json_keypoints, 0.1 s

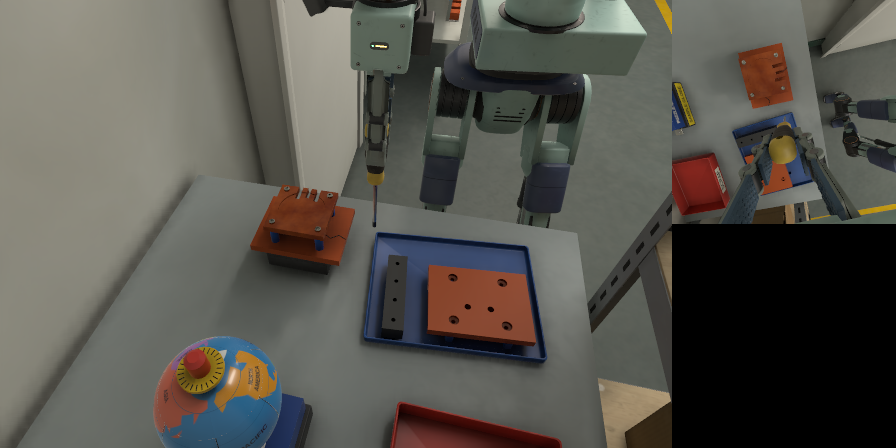R 434 -265 224, 1 -1 -100, -100 5 -1, 31. Base. Camera 902 -241 589, -65 -12 -75, -14 99 -3
{"arm": {"points": [432.4, -264.0, 344.1, 459.1, -266.0, 224.4, 408.2, -263.6, 223.8]}, "base": [0.0, 0.0, 0.000]}

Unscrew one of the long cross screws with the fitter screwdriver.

{"arm": {"points": [425.1, -294.0, 377.2, 447.1, -297.0, 257.5, 405.4, -292.7, 257.0]}, "base": [-0.1, 0.0, 0.000]}
